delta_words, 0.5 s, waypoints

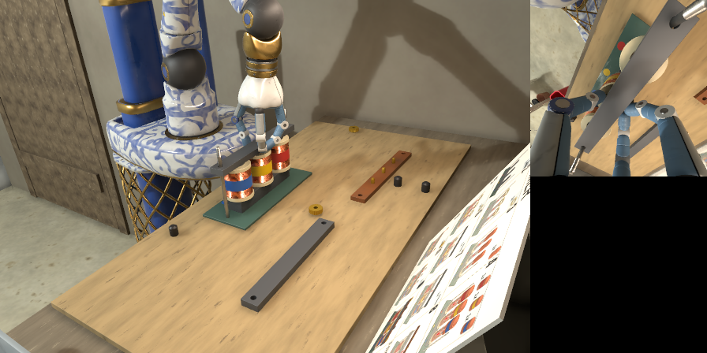R -43 366 852, -12 99 3, 83 11 -55, 27, tips 0 -30 147, 5 16 140, -10 16 141. Base. Camera 498, -4 46 89, 100 9 0

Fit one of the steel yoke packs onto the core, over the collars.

R down 1 open 25t500493501i523502506m483502506 B500500500
